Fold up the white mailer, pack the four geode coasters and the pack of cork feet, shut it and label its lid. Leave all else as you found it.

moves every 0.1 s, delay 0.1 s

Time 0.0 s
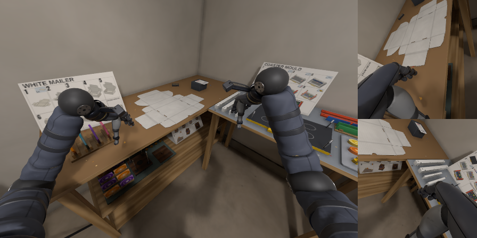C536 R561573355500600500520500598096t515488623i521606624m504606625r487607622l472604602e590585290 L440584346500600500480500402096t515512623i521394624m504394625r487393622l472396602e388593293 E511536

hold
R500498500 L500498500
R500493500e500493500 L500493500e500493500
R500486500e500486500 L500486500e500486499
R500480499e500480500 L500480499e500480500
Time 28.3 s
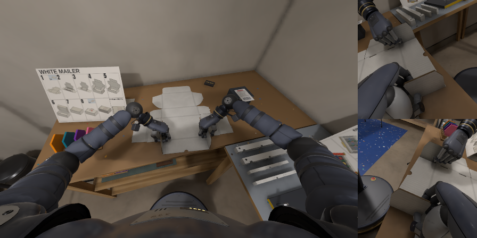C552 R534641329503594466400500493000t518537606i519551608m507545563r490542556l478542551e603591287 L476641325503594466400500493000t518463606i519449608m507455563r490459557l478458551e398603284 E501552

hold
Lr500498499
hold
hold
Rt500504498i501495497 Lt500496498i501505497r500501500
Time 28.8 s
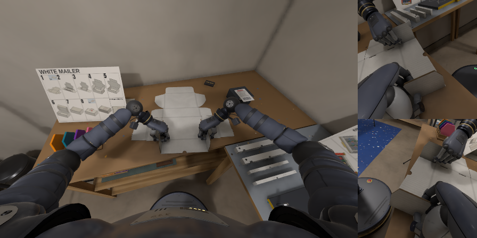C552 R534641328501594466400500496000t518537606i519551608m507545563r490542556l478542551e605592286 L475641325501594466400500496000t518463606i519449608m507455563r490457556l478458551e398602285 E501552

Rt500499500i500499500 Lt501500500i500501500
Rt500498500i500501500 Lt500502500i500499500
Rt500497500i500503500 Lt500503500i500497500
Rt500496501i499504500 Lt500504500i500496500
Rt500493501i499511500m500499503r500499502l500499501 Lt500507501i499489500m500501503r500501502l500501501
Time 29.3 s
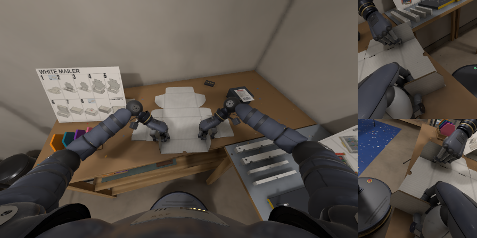C552 R534641328502594466400500496000t517535606i519553608m507545563r490542556l478542551e605591286 L475641325501594466400500496000t518465606i519447608m507455563r490458556l478458551e398602285 E501552

Rt499487500i498517500m500499507r501497503l500499503 Lt499512501i498484499m500501506r500501503l501503503
Rt499492499m500498507r500499506l500499503 Lt499508500r500501507l501503504
Rm500500506r500500504l501498506 Li499493500m500500506r500501506l501501505
Rm500500504r500500503 Lm500500505l500500504
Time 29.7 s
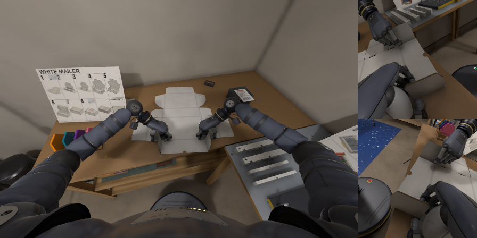C552 R534641328502594466400500496018t517523606i517570608m507543570r490540561l478540554e605591286 L475641325501594466400500496018t517476607i517431607m507456568r490459561l479461554e398602285 E501552

Rm499500503r500500502l500500503 Lm500501505r500500502l500501503
Rr500500502l500500502 Lr500500502l500500502
R500494501502500500500m500500501r500500502 L499494501502500500500r500500502l500500502
R501482502504500500500r500500502e508490500 L499483502504500500500
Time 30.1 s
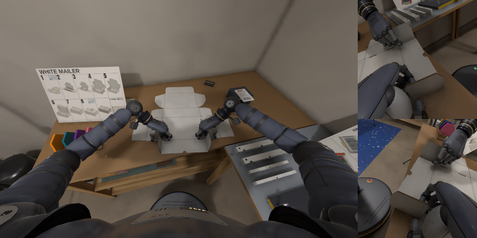C552 R534641328502594466400500496019t517523606i517571608m506543573r490540563l478539558e605591286 L475641325501594466400500496018t517476606i517430608m507457574r490460564l479461558e398602285 E501552

R501473503506500500500r500500502 L498474503506500501500
R501471503507500500500 L498471504507500501500
R501469505508500501500 L498468505508500500500
R501465506509500501500 L498464505509500500500
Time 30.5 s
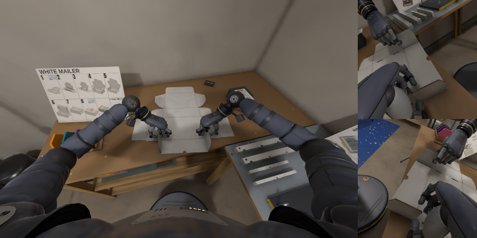C552 R535630330502597475400501496019t517523606i517571608m506543574r490540566l478539559e609586286 L475630327501597475400500496018t517476606i517430608m507457574r490460566l478461559e395598287 E501552

R501470504507500500500 L498470504507500500500
R501485501504500500500 L499485501504500500500
L500497500
hold
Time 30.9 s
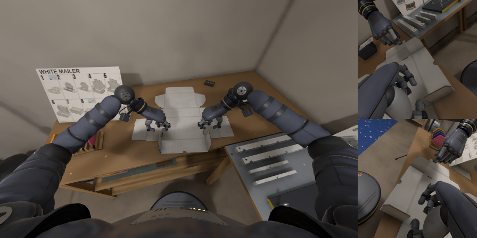C552 R535620331501599484400501496019t517523606i517571608m506543574r490540566l478539559e611583286 L474620329501599484400500496018t517476606i517430608m507457574r490460566l478461559e393595288 E501552

hold
R510496524504500505500 L487496523504500496500
R521492548508501510500 L475492546509499491500
R524494558511501511500 L470494557512499490500
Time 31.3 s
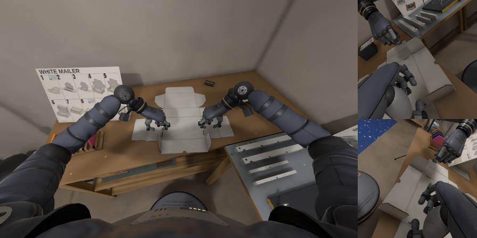C552 R537620335498599486400498496019t517523606i517571608m506543574r490540566l478539559e611583286 L472620332503599486400502496018t517476606i517430608m507457574r490460566l478461559e393595289 E501552

R522500558513501509500e490498512 L472499556514500492500
R519507557516500505500 L476506555516500496500
R515514554518500502500 L479514553517499500500
R511524549517500499500 L484524548517499503500
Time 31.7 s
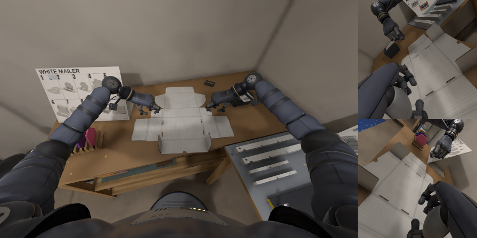C552 R547620364485599508401485495019t517523606i517571608m506543574r490540566l478539559e604583292 L460620360515598509401515498018t517476606i517430608m507457574r490460566l478461559e395593291 E501552

R508532542515501498500 L489533541516500503500
R502545527511501498500 L496546526511500503500
R498552511 L501552511
R497536501502500499500 L503535502
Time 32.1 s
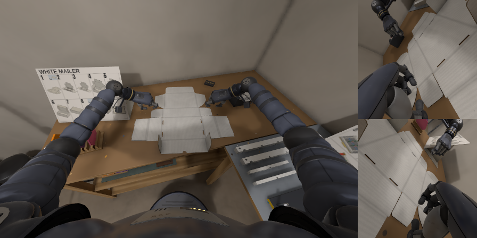C552 R550633379486596525401488493019t516523606i517571608m506543574r490540566l478539559e597587296 L456633375512596526401512500018t517476606i517430608m507457574r490460566l478461559e400596293 E501552

R499513499 L501513500
R500501499 L500501499501500500500
hold
hold
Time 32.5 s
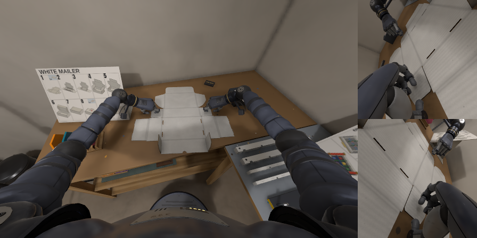C552 R549642379487596527401488493019t516523606i517571608m506543574r490540566l478539559e594590296 L457642376511595528401512500018t517476606i517430608m507457574r490460566l478461559e402599292 E501552

hold
R499507501 L501507500
R497513501500500501500 L502513500500500499500
R493510500 L506510500
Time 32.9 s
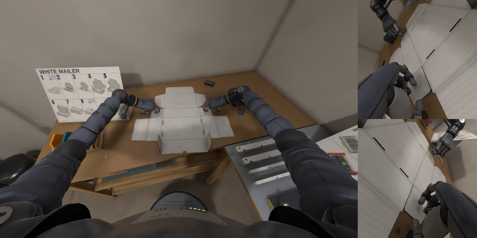C552 R549643380487596527401489493019t516523606i517571608m506543574r490540566l478539559e594590296 L457643376511595528401512500018t517476606i517430608m507457574r490460566l478461559e403599292 E501552

R491504499 L508503501
R492503499t501499501 L508502501t501501501
R494502500i500499499e501498501 L505501501
R494496500 L505495500
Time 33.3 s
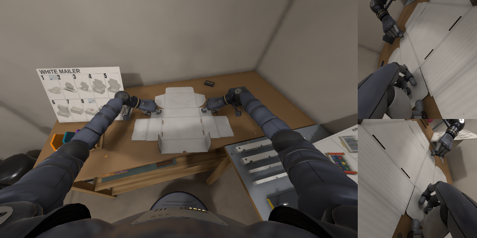C552 R547645380487595527401488493019t516523606i517571608m506543574r490540566l478539559e592591297 L459645377512595528401512500019t517477606i517430608m507457574r490460566l478461559e404600293 E501552

R494489500t501501501 L505488500
R493480500500499501500 L507480501
R492475499500499502500i500500501 L508476500500500499500
R489474498500499504500 L511474500500501496500
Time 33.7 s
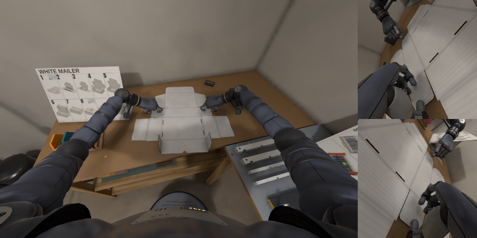C552 R545640380486595527401488493019t517523607i517570607m506543574r490540566l478539559e594589296 L461640376512595528401513500019t517477607i517430608m507457574r490460566l478461559e404599293 E501552

R484475498500498506500t500500499 L515474500501502494500e501495505
R479479499499497509500 L520478501501503491500e505497505
R476483499499497512500 L524483501500504488500e510502504
R474488499499496514500 L527488501500504485500
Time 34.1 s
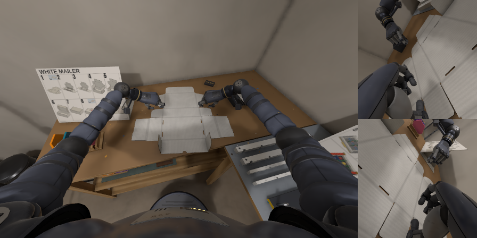C552 R538630379477594526403479490019t517523606i517570608m506543574r490540566l478539559e593588298 L467630377521594528402521503019t517477607i517430608m507457574r490460566l478461559e405598295 E501552

R473494498499495515500 L528493501501504484500
R472500498499496516500 L527500500501504484500
R474506498500496516500 L525506500501504485500
R477512498500496513500 L522512501501504487500
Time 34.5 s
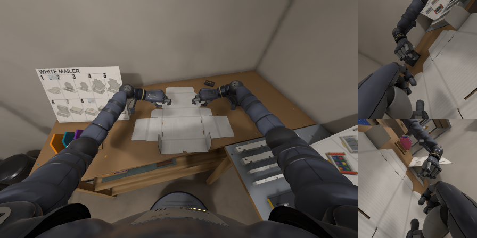C552 R525626378456587523411458485019t517523606i517570608m506543574r490540566l478539559e586592299 L480626377543586526410543509019t517477607i517430608m507457574r490460566l478461559e412601296 E501552

R480517498499497510500 L520517501500503490500
R482520498 L519520500
R484520498 L517520498
R490517498 L510518498
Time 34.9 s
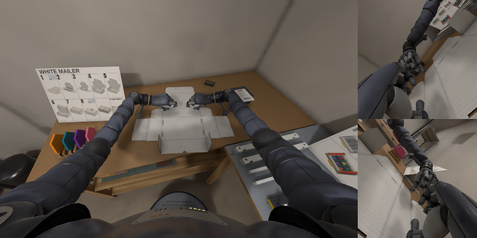C552 R516633378442579520419445482019t517523606i517570608m506543574r490540566l478539559e577596300 L490632377557579524418555513019t517477607i517430608m507457574r490460566l478461559e421605296 E501552

R497514499 L503515499
R500509500 L500509500
R501500500 L500499500
R501480501501501495500e517496497 L499479500500499504500
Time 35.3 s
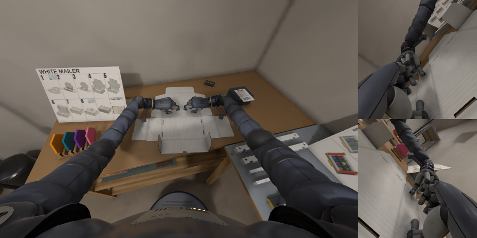C552 R513639377442579520419445481019t517523606i517570608m506543574r490540566l478539559e573597301 L492639376556579524417555513019t517477607i517430608m507457574r490460566l478461559e425606296 E501552

R502463501501502492500e527491497 L498463501500498508500
R501470499500502494500e519492499 L499470500500498507500
Re506497499
R500500500 L499500500
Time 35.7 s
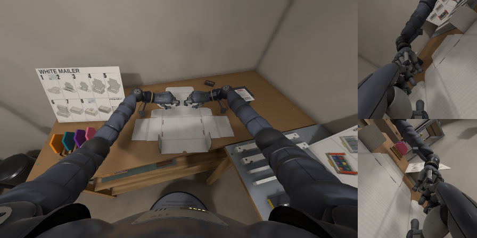C552 R514628378449583522414452483019t517523606i517570608m506543574r490540566l478539559e580594300 L492628377549583526413548511019t517477607i517430608m507457574r490460566l478461559e420604298 E501552

hold
hold
hold
R500499499
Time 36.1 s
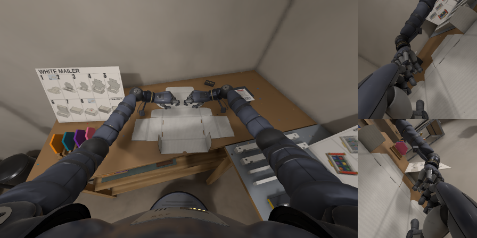C552 R514628378449584522414452483019t517523606i517570608m506543574r490540566l478539559e581594300 L491628377549583526413548510019t517477607i517430608m507457574r490460566l478461559e419604297 E501552

L500499500
hold
hold
hold
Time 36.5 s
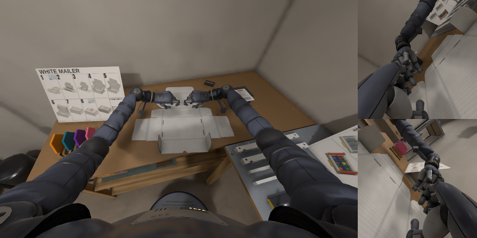C552 R514628378449584522414452483019t517523606i517570608m506543574r490540566l478539559e581594300 L491628377549583525413548510019t517477607i517430608m507457574r490460566l478461559e419603297 E501552

R526502501501502493500 L474503499500498507500
R552506503501504486500 L449507498500496514500e465490493
R561508504501505483500 L439509498499495517500
R556512503501505483500 L444512498499496517500
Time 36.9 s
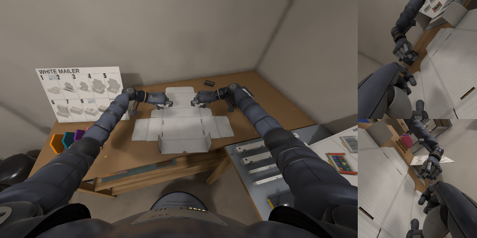C552 R532631379465590524406467487019t517523606i517570608m506543574r490540566l478539559e590591298 L474631376533590527406533506019t517477607i517430608m507457574r490460566l478461559e408600295 E501552

R547518503501504484500 L454519499499496515500
R536525503500504486500 L465525499499496513500
R521526502500503491500 L480526500499497510500
R509523500500501495500 L492523500
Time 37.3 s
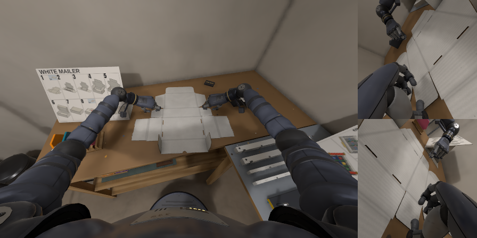C552 R548639380483595526401485493019t517523606i517570608m506543574r490540566l478539559e594590296 L458639376515595528401516501019t517477607i517430608m507457574r490460566l478461559e402599292 E501552

R502518500e496502501 L499518500500500502500
R499511500e498500501 L501511500
R499505500 L501505500
Rt500500501
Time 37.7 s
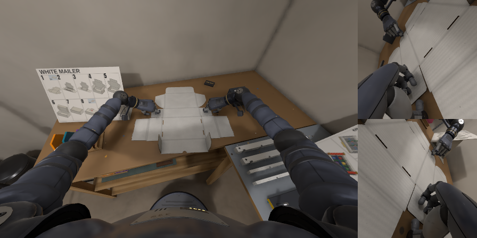C552 R549645380486595527401488493018t517523605i517570608m506543574r490540566l478539559e593590297 L457645377512595528401512500018t517477606i517430608m507457574r490460566l478461559e403600293 E501552

hold
Ri500501500 L501504500
R498504500t501500502
R496503500 L503502500
R494502500t501499502 L505501500
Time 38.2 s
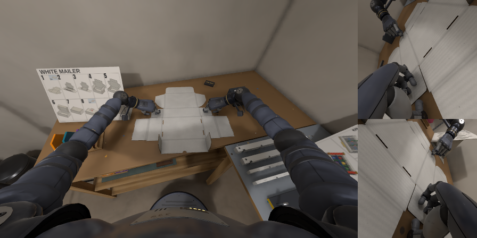C552 R549645380487595527401488493018t516524606i517571608m506543574r490540566l478539559e593590297 L457645377512595528401512500018t516476606i517430608m507457574r490460566l478461559e403600293 E501552

R493502500 L507501501
R492502500 L508501501
R492502500 L507501500
R493502499 L507501500
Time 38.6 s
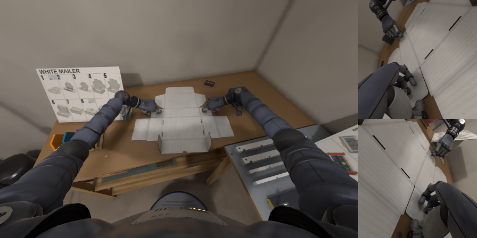C552 R547645380487595527401488493020t517522607i517571608m506543574r490540566l478539559e593590297 L459645377511595528401512500019t517477607i517430608m507457574r490460566l478461559e404600293 E501552

R493502499 L506501500
R494501500t501503500 L506499500
R494495500t501503499 L505494500
R495490500500500501500t501504499 L504489500t500497499
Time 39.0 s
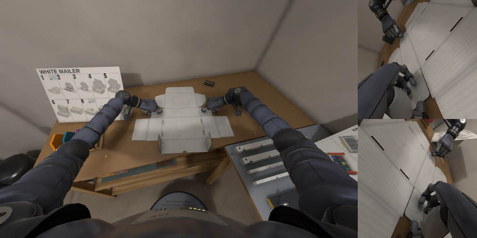C552 R546644380487596527401489493022t517520608i517571608m506543574r490540566l478539559e593590297 L460644377511595528401512500021t517479608i517430608m507457574r490460566l478461559e404600293 E501552

R496490500t500506498 L503489500t500496498
Rt500507497 Lt499496498
R497498499t500508497 Lt499495498
Rt500508497 Lt499495498
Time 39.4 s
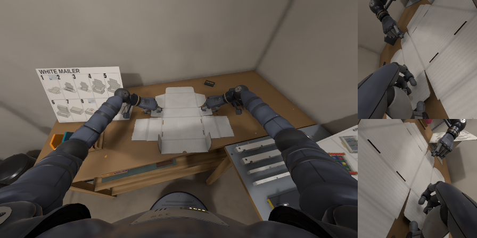C552 R546641380487595527401488493022t517520608i517571608m506543574r490540566l478539559e594590296 L460641377512595528401512500021t517479607i517430608m507457574r490460566l478461559e404599293 E501552

Rt500508497 Lt500494497
R496498499t500508497 L503498499t500494497
R493490499t500509498 L506491499
R490481499500499502500t500508498 L509482500500501498500t500494498
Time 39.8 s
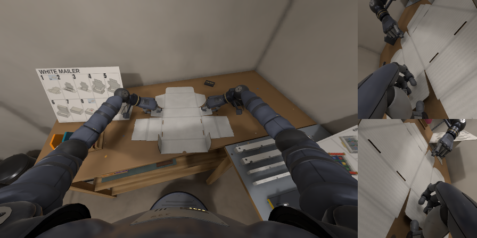C552 R546641379487595527401488493021t517521606i517571608m506543574r490540566l478539559e594589296 L460641376512595528401512500020t517478606i517430608m507457574r490460566l478461559e403599293 E501552

R485475499500498504500t500509498 L515475500500501496500
R481475499499498506500 L519474500500502494500
R476478499499497510500 L523478501500503490500t500495499
R473483499499496513500 L526482501501504487500
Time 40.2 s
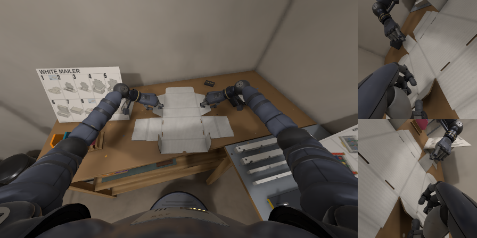C552 R542632380482595527402484492017t516525605i517571608m506543574r490540566l478539559e594588297 L464632377516595528401517501018t516476605i517430608m507457574r490460566l478461559e404597295 E501552

R472487499499496514500t501498501 L527487501501504486500t501501501
R472491498499496515500t500494502 L528491501501504485500t501504502
R472499497499496516500 L528498500501504484500
R474505498500496516500 L526505500501504484500
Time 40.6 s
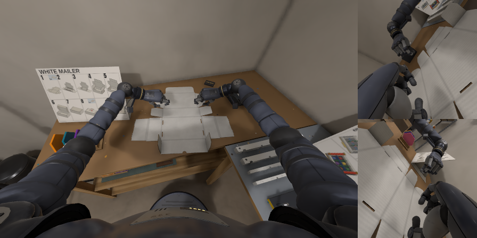C552 R527626379459588523409461486016t517526606i517571608m506543574r490540566l478539559e587592299 L478625377540588527408539508017t517475606i517430608m507457574r490460566l478461559e412601296 E501552

R477511499500496513500 L523512501500504487500
R480517499500497510500t500499500 L520517501500503490500
R482520498500498506500e483505503 L518519500501502494500
R483519497 L517519498
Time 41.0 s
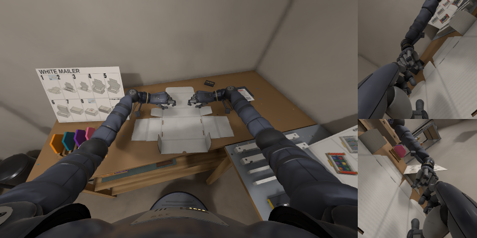C552 R518630378444580521417447482018t517524606i517571608m506543574r490540566l478539559e579595300 L488630377555580524416554512018t517476606i517430608m507457574r490460566l478461559e420604296 E501552

R489517498 L511517498500500500500
R496516498 L504515499
R500509500 L500509500
R500501500 L500501500
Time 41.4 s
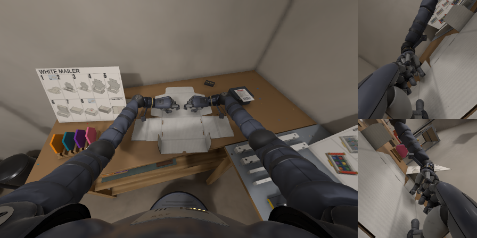C552 R513638377442579520419445481019t517523606i517571608m506543574r490540566l478539559e574597301 L493637376557579524418555513018t517476606i517430608m507457574r490460566l478461559e425606296 E501552

R501481501500502496500 L499481500500498504500e487495501
R502463501500503492500 L498463501500497508500
R502468499500502493500 L498469500500498507500
L499488499
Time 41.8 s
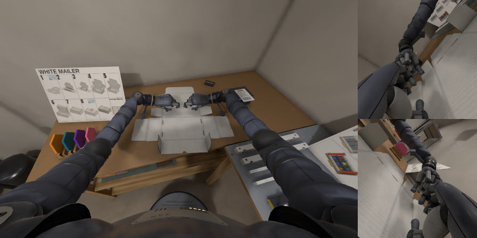C552 R514631378447582522415450483019t517523606i517571608m506543574r490540566l478539559e579596300 L492630377551582526414550511018t517476606i517430608m507457574r490460566l478461559e420604297 E501552

hold
hold
hold
hold
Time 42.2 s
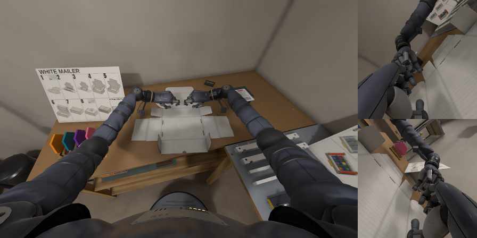C552 R514628377450584522414452484019t517523606i517571608m506543574r490540566l478539559e581595299 L492627376549583526413548511018t517476606i517430608m507457574r490460566l478461559e419603297 E501552

R527499502501501498500 L473499499500500502500
R554500504501501495500 L445501499500499505500
R563504505500502493500e526487496 L435504499500498507500
R556508503500502492500e521487497 L442508498499498508500
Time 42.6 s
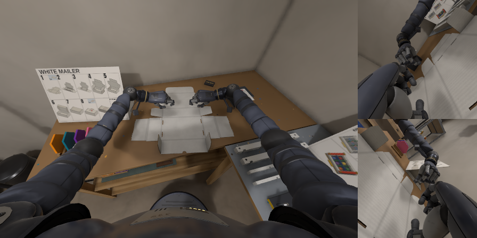C552 R525628378453585523412455484019t517523606i517571608m506543574r490540566l478539559e586593298 L480628377546585526411545510018t517476606i517430608m507457574r490460566l478461559e413602295 E501552

R547514503500502492500 L452515498499498508500
R536521502500502493500 L463521499500498507500
R521528501500502495500 L479528499500499505500
R507530500 L493529500
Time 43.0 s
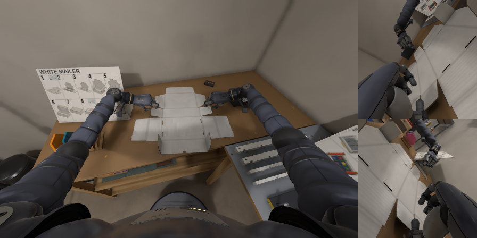C552 R546634380463590524407465487019t517523606i517571608m506543574r490540566l478539559e592590298 L459634376536589527407535507018t517476606i517430608m507457574r490460566l478461559e404600292 E501552

R493520500500500499500 L506520500
R486505500 L514506501500499501500
R486489499500500497500 L515490500500499503500
R488479499500501496500 L512479500500499504500e494493504
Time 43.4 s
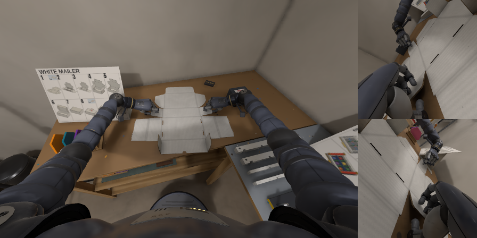C552 R546642379465590524406467488019t517523606i517571608m506543574r490540566l478539559e589592298 L459642376533590527406533506018t517476606i517430608m507457574r490460566l478461559e406602291 E501552

R487475499 L513474501
R483476499e507494500 L516475501
R479478499500499502500 L521478501500500498500t499500500
R476482499500499504500 L524483501500501496500
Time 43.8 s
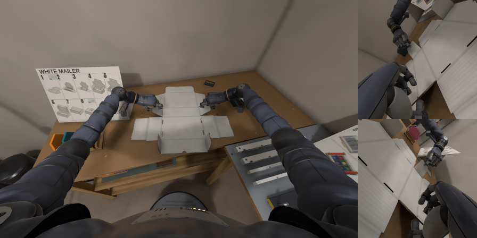C552 R540633379469592525405471489019t517523606i517571608m506543574r490540566l478539559e592590297 L465632377530591527405529505019t517477607i517430608m507457574r490460566l478461559e405599294 E501552

R474488498500498507500 L527488501500502493500
R473493498500497509500 L527493501500503491500
R474500498500497512500 L526499500501503488500
R475504499499497514500 L525504500501504486500
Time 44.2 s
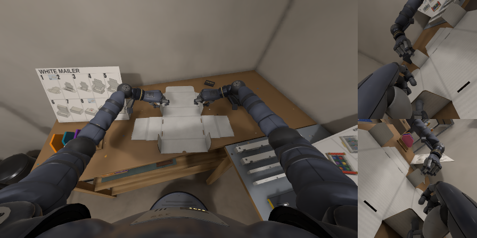C552 R528627379460588524409462486019t517523606i517571608m506543574r490540566l478539559e589591299 L477627377539588526408538508019t517477607i517430608m507457574r490460566l478461559e410600296 E501552

R478510499499496512500 L522510500501504487500
R480515499500497510500 L520515500500503490500
R481518497 L519518500500501495500
R482518497 L518518499
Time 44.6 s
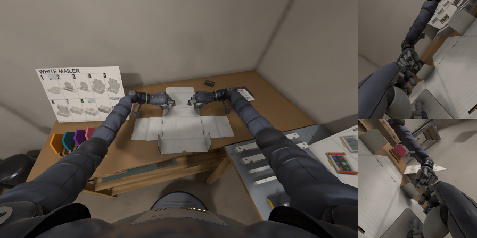C552 R518630378443580521418446482019t517523606i517571608m506543574r490540566l478539559e579595300 L487630377556579524417554513018t516476606i517430608m507457574r490460566l478461559e419604296 E501552

R489516498500500500500 L512516499
R496515499t501500501 L504515499
R500510500 L500509500t501501500
R500500500500500499500 L500500500
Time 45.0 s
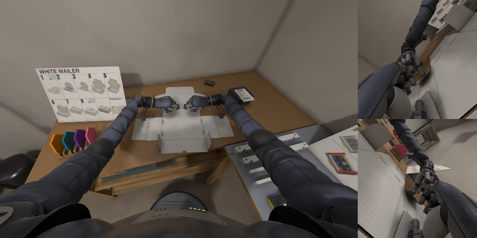C552 R513637377442579520419445482018t516524606i517571608m506543574r490540566l478539559e574597301 L492637377556579525418555513018t516476606i517430608m507457574r490460566l478461559e424606297 E501552

R501481501500501495500e515494498 L499480501500499504500
R502464501500502492500e525489498 L498464501499498508500
R502470500501502494500 L498470500500498507500
L499488498
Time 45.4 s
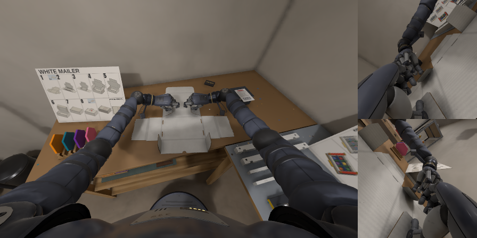C552 R514630378448583521415451483019t517523607i517571608m506543574r490540566l478539559e579595300 L492630377551582525414550512019t517477606i517430608m507457574r490460566l478461559e421604297 E501552

R500500500 L500499500
Rt500500499
Rt499500499 Lt500499500
hold
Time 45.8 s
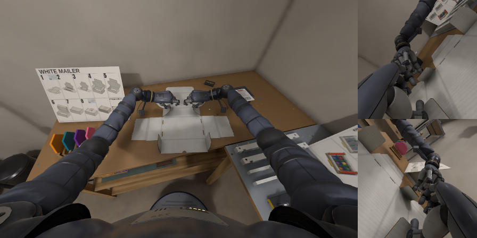C552 R514628378450584522414453483018t517524607i517571608m506543574r490540566l478539559e581594300 L491627377549583526413548511019t517477606i517430608m507457574r490460566l478461559e419603297 E501552

hold
hold
R505478498499502491500 L499478497498497511500
R512459493498505483500 L500459490494495522500e478470515
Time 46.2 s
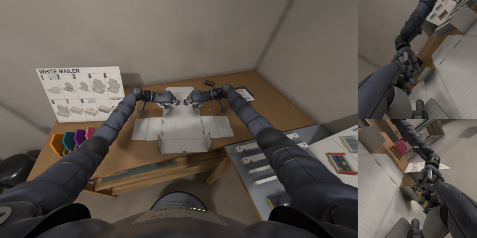C552 R514627377451584522413454484019t517524606i517571608m506543574r490540566l478539559e583593300 L491627376547585525412546510018t517476606i517430608m507457574r490460566l478461559e418601298 E501552

R522463476496504483500 L512464474489495525500
R528483459492502487500 L524488460483496524500
R532493453490501490500 L527508461482497521500
R532496451489501492500e539491474 L522522469486497516500
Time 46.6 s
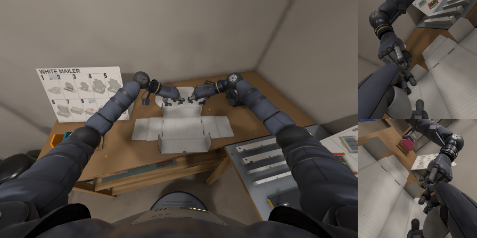C552 R523615368471594518404473490019t516524606i517571608m506543574r490540566l478539559e596587297 L495616366516598514401517500018t517476606i517430608m507457574r490460566l478461559e415593305 E501552

R529498449490501492500e538489472 L512541481491498509500
R524498447494501492500e536488469 L504552492
R516501444502501492500 L499537498499500501500
R509505441511502493500 L500513499
